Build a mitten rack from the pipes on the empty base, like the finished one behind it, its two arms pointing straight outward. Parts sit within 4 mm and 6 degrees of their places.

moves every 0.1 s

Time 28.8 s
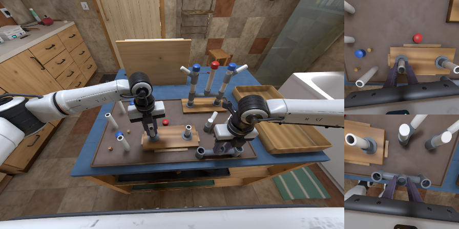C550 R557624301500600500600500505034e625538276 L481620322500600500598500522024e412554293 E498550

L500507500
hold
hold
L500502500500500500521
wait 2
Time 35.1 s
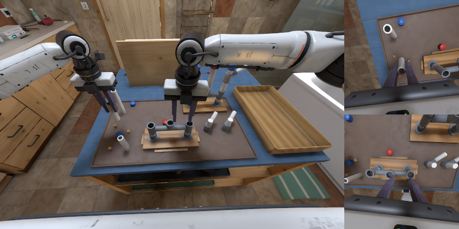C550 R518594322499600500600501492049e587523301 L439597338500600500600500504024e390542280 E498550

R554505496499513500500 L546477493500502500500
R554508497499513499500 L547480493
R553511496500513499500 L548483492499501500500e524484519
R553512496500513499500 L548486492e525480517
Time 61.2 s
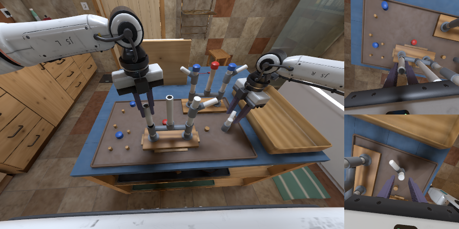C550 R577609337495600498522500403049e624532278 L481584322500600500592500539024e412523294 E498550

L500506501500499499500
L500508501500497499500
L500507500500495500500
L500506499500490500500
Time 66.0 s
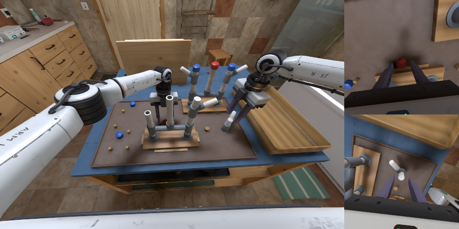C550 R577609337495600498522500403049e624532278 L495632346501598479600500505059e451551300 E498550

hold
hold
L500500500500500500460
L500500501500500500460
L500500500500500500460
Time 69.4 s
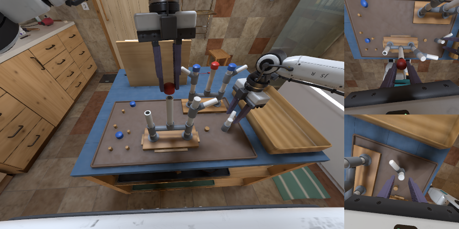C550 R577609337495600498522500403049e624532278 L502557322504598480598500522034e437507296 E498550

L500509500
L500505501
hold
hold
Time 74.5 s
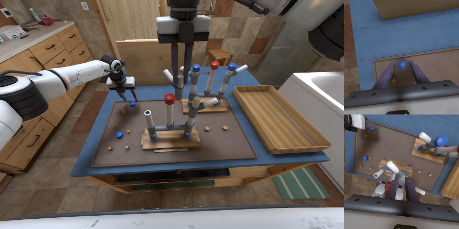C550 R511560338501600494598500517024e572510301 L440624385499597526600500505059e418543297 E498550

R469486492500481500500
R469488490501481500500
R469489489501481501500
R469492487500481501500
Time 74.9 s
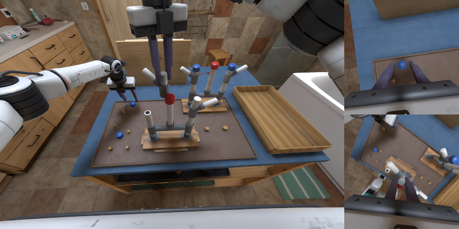C550 R496554333502600495587501549024e558507300 L441624385499597526600500505059e418543298 E498550

R470496484500481500500
R472501482500481500500
R476506481500481500500
R482511483500483500500
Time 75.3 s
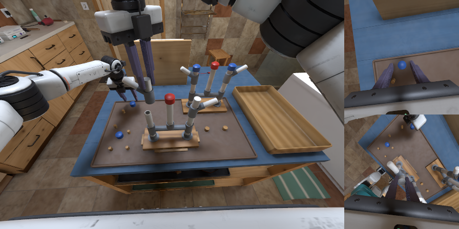C550 R485555326504600496572500570024e549507299 L441624385499597526600500505059e418543298 E498550

R488515486500486501500
R493516490500491501500
R498514496500496500500
R500510499
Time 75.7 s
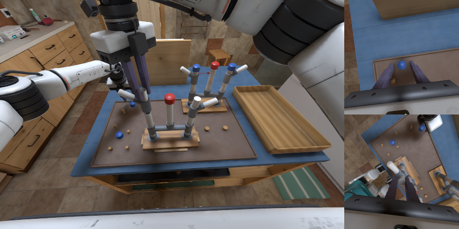C550 R481562321504600497560500580024e548511300 L441624385499597526600500505059e418543298 E498550

R500506500
R500503500
hold
hold
hold
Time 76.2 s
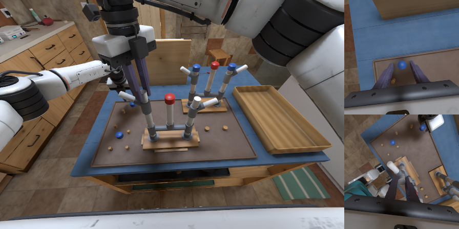C550 R481563321504600497560500580024e548511300 L441624385499597526600500505059e418543298 E498550

R500503501 L500509499
R500507502 L500518499
R500508502 L500521500
R500507501 L500517501500500500460
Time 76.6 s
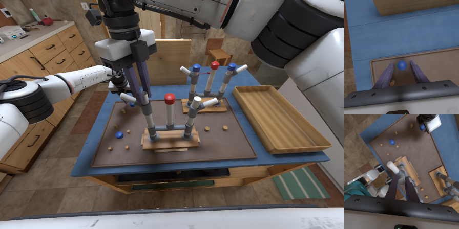C550 R481565322504600497560500580024e549513300 L440629385499597526600500505059e420547298 E498550

R500506500 L500509500500500500460
R500506500 L501503500500500500460
R500508500 L500500500
R500511500e502502501 L500500500500500500461
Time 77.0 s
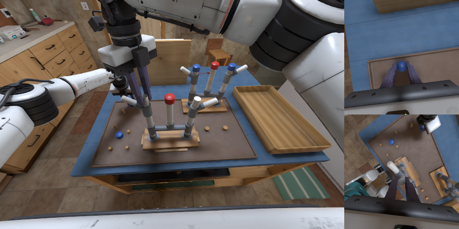C550 R481568322504600497560500580024e549514301 L441633385499597526600500505034e421548298 E498550

R500512500
R499510500
R500506500
hold
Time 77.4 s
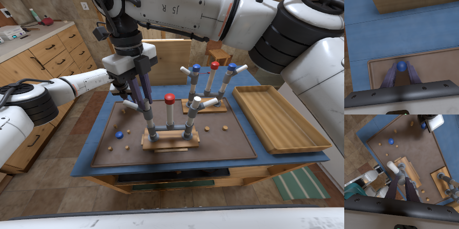C550 R481573322504600497560500580024e550516302 L440633385499597526600500505034e421548298 E498550

hold
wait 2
R500501500499500500521
hold
R500501499500500500500
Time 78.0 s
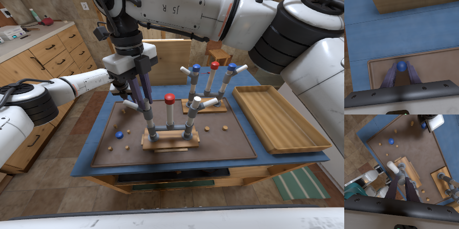C550 R481573322504600496560501580024e550516302 L441633385499597526600500505034e421548298 E498550

hold
hold
hold
R500496500 L500494500
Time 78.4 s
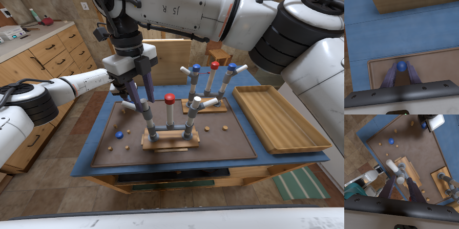C550 R481573322504600497560500580045e550516302 L441633385499597526600500505034e421548298 E498550

R500490500 L500485500
R500485500 L501473498
R500481500 L505462496
R504479498500502500500 L510456493
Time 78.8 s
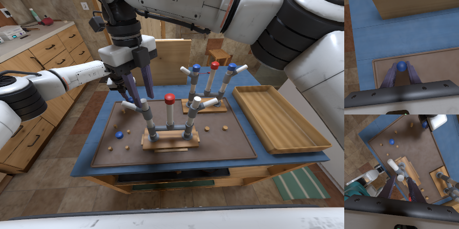C550 R481567322504600497560500580045e549513301 L441621384499597526600500505034e417542297 E498550

R513479494500504500500 L517454488
R525482488501507500500 L523456484
R537486482501510500500 L527459482e497474498
R545491479500512500500e552487497 L529462480e500474498
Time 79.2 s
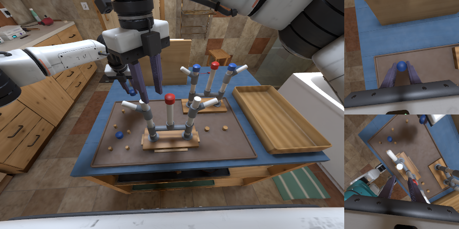C550 R492559317503600498568500573045e561508301 L451602378499596526600500505034e413530296 E498550

R548496478500513500500e554484491 L532465478
R548499476500513500500e553490489 L533468477
R548500476499512500500e551497488 L535469476
R548501477499512500500 L536471476
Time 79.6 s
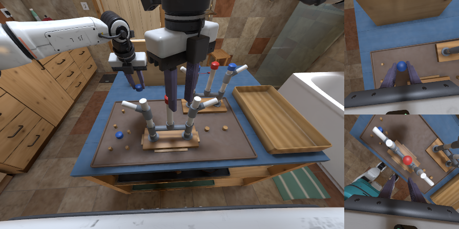C550 R513558307502600498581500559045e585504296 L465587367499597526600500505034e415521295 E498550

R548502477500513500500 L537473475
R548503476500513500500 L537474474
R547504477500512500500 L537475474
R547504477499512500500e545507470 L538476474
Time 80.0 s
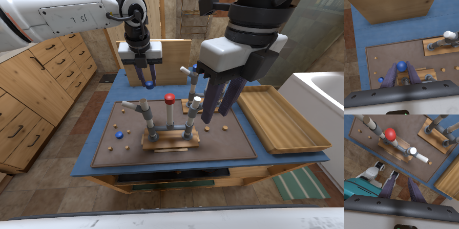C550 R534559296500600499591500542045e606507287 L482575356499597526600500505034e421513295 E498550

R548505477499513499500e544508466 L539478474
R548505477500513499500e543513463 L540479473
R548505477500512500500e540518459 L540480472
R547506477500512500500e537521456 L540482473
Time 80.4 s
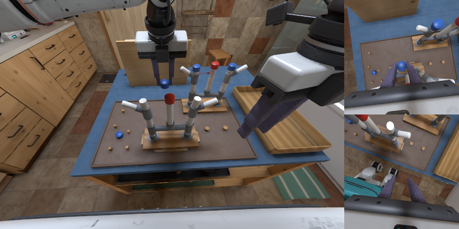C550 R555561286500600500597500524045e626512269 L500565344499597526600500505034e432506296 E498550

R547506477500513499500e533523453 L540483473
R541505480499511499500 L541484472
R532505485499508500500 L541486471
R520503491500505500500 L536491476
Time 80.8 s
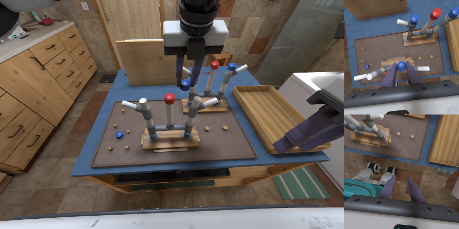C550 R572563277499600500600501507045e638523250 L518558331499597526600500505034e446501294 E498550

R508501496500503499500 L529498481
R501500499 L519505488
L508510495
L501510499
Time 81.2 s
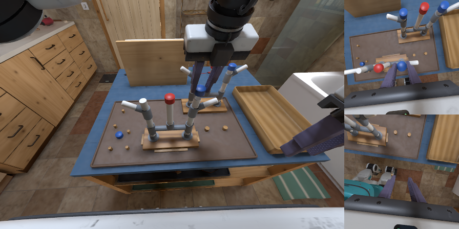C550 R575564276500600500600500505045e639524248 L527559325499597526600500505034e454501293 E498550

L499506500
L499503500
hold
hold
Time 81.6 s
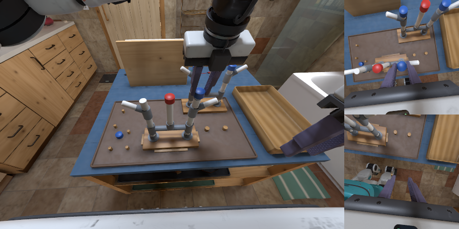C550 R575564276500600500600500505045e638524248 L526561325499597526600500505034e453502294 E498550

hold
L500503501
L499506501
L499508500
L500507500
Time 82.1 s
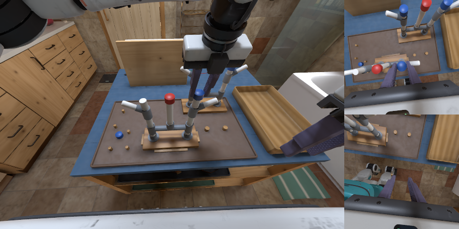C550 R575564276500600500600500505045e638524248 L526563325499597526600500505034e453503294 E498550

L500507500
L499507500
L493505500
L487503499
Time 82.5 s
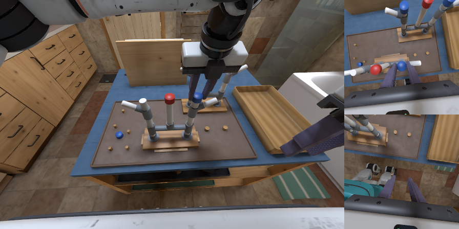C550 R575564276500600500600500505045e638524248 L525566325499597526600500505034e451504295 E498550

L486502499
L489502499
L497503499
L504504500
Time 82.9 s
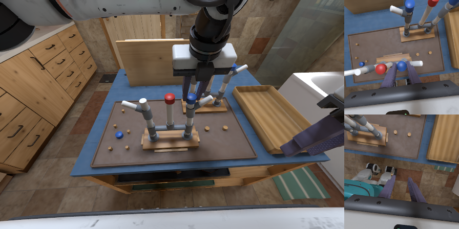C550 R575564276500600500600500505045e639524248 L521567325499597526600499505034e447504295 E498550

L507505501
L506504501
L504503500
hold
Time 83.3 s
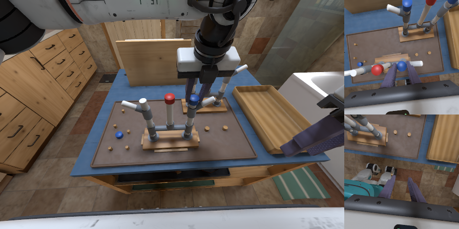C550 R575564276500600500600500505045e638524248 L523569325499597526600500505034e450505296 E498550

hold
L499501500
L499501500500500500516
hold
hold
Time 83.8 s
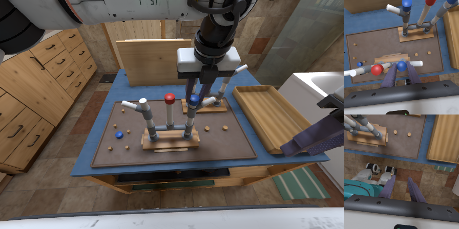C550 R575564276500600500600500505045e638524248 L523569325500597526600499505034e449505296 E498550

hold
hold
hold
L500498500
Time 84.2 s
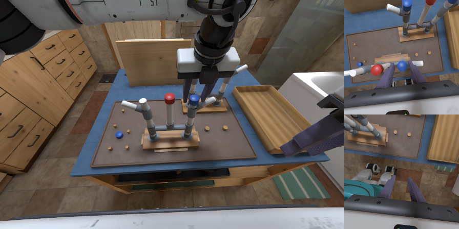C550 R575564276500600500600500505045e638524248 L523569325499597526600499505050e449505296 E498550

L500487500e502491496
L498476501500500500509
L486473507499501500500
L471478514498502500500
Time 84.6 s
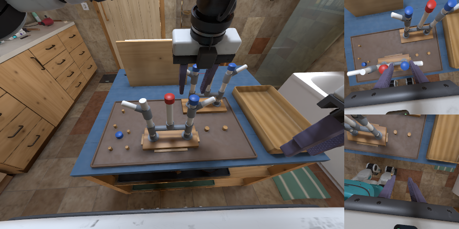C550 R575564276500600500600500505045e638524248 L519559327499597525600500504059e447501294 E498550

L458488517498503500500
L451499514497504501500
L449508511496504501500
L449513509496504501500
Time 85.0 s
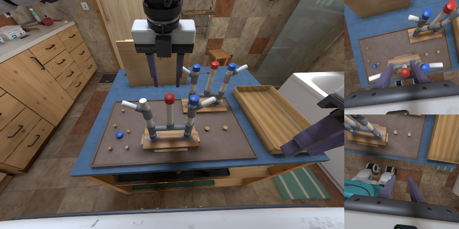C550 R575564276500600500600500505045e638524248 L497560333500598520600500498059e430503294 E498550

L449516507497504501500
L449518505497504501500
L450520503497505501500e461513488
L452522502496505501500e464514487
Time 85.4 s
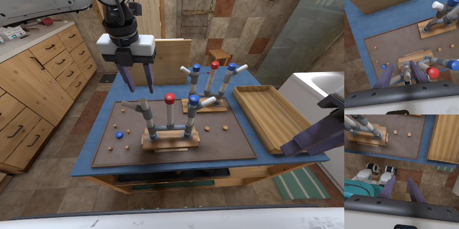C550 R575563276500600500600500505045e639524248 L475568335501599516600500490059e411510290 E498550

L452524501496504501500e466516486
L453526501497504501500
L454528499497504501500
L455530498496504501500
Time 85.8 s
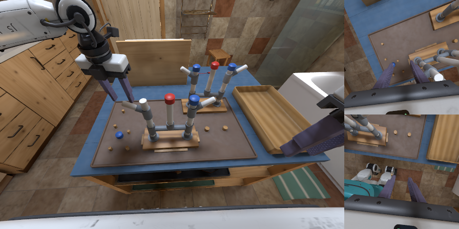C550 R575564276500600500600500505045e639524248 L454580335501599510599500484059e396518283 E498550

L458532497497504501500
L461536495497504501500
L466540493497505501500
L471543491497505501500e486516487
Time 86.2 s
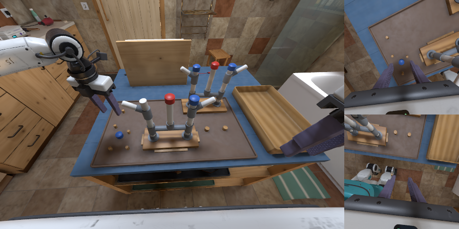C550 R575564276500600500600500505045e639524248 L437598333501600505597500477059e386527276 E498550

L481548489497504501500e491515491
L491549488497504501500
L501545488497503501500
L507537490498502500500
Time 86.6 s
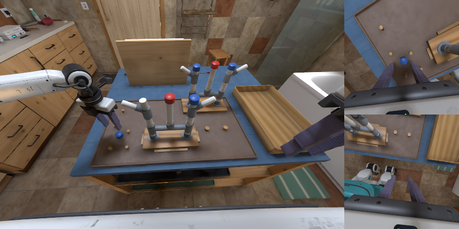C550 R575563276500600500600500505045e638524248 L434615328500600501596500472059e384534274 E498550

L506526494
L502516498
L500508500
L500504500
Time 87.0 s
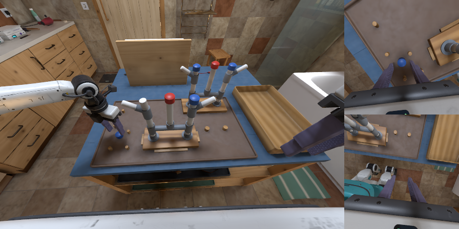C550 R575563276500600500600500505045e638524248 L436624327500600500596500471059e384537275 E498550

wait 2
L500500500
hold
L500502500
L500509500
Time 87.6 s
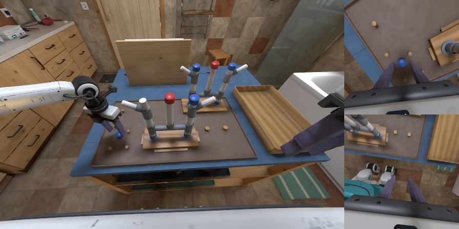C550 R575563276500600500600500505045e638524248 L436625327500600500596500471059e385538275 E498550

L500517500
L500519500
L500517500
L501510500
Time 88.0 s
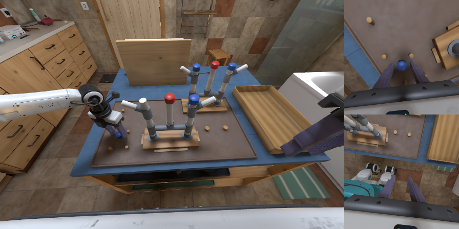C550 R575563276500600500600500505045e638524248 L436633326500600500596500471059e386541276 E498550

hold
hold
L500500500500500500460
L500500500500500500460
L500500500500500500460
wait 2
